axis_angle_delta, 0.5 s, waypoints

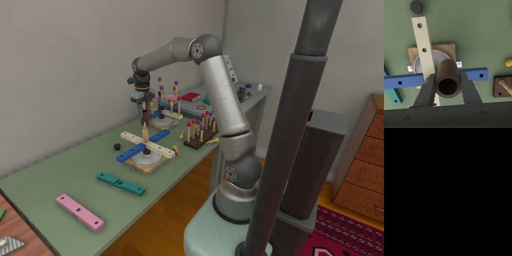R 579 -110 217, 0 0 -100, -1 -100 0, 36. Base. Camera -98 526 618, 48 -75 -46, -83 -55 4

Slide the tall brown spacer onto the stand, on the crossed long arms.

position: -4.7 4.6 6.6; rotation: 0.17 0.36 0.92 0.8; gripper: 0.0
base: 0.0 0.0 0.0
